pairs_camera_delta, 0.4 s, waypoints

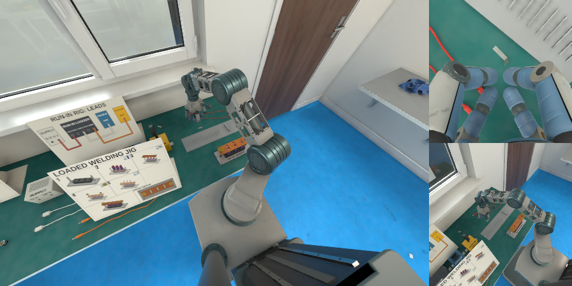R -115 -157 912, 0 55 84, -94 28 -18, 18, tips 0 -18 157, 18 0 158, 0 19 158, -18 0 157. Base. Head -23 57. Camera 769, 0 -54 -84

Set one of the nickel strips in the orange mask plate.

position x=+2 y=+44 z=+45 rotation rx=+0.6 ry=+0.8 rz=+1.2 thumb thumb_x=+0 thumb_y=+0 thumb_z=+0 index index_x=+1 index_y=+0 index_z=+0 middle middle_x=+0 middle_y=+0 middle_z=+0 ring ring_x=+0 ring_y=+0 ring_z=+0 | head pan=+0.0 tilt=-0.1
